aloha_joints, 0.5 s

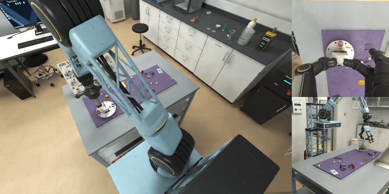R joints -20 35 -10 115 12 31 6, 637 120 142, 0 0 -100, 100 -7 0, 14, tips 0 -20 157, 30 94 176, 0 17 159, -30 96 176. Torso joints 630. Base. Camera 0 160 913, 49 -36 -80, -59 -81 0
[-0.347, 0.616, -0.178, 2.004, 0.204, 0.542, 0.099, 0.09, 0.000, -0.020, 0.157, 0.030, 0.094, 0.176, 0.000, 0.017, 0.159, -0.030, 0.096, 0.176, 0.630, 0.000, 0.000, 0.000]

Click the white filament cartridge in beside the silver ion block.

[-0.328, 0.620, -0.156, 2.038, 0.222, 0.453, 0.078, 0.00, 0.000, -0.009, 0.151, 0.030, 0.094, 0.176, 0.000, -0.002, 0.149, -0.030, 0.095, 0.176, 0.630, 0.000, 0.000, 0.000]
